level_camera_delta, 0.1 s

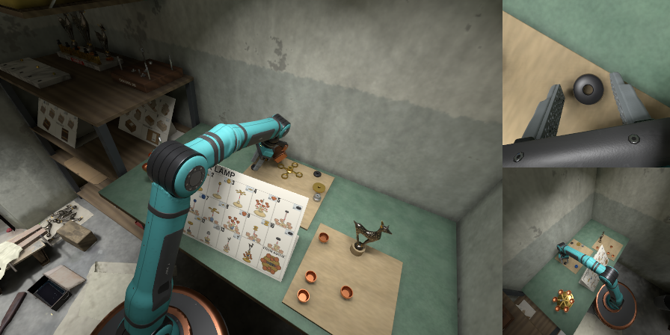R 36 765 863, -42 91 -8, -18 0 98, 53. Camera 805, 2 67 74, 100 -2 0

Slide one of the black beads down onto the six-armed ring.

R500511500
